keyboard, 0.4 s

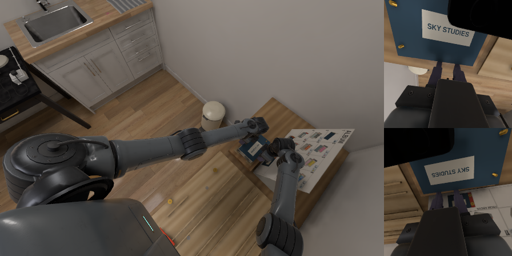R 398 806 181, 0 100 0, 73 0 68, 29. L 308 805 279, -1 100 1, -73 1 -68, 30. Base. Head 47 66. Camera 885, 0 91 41, 100 0 0

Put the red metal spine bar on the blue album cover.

R> d7 r24 s7 L> a6 r24 w8
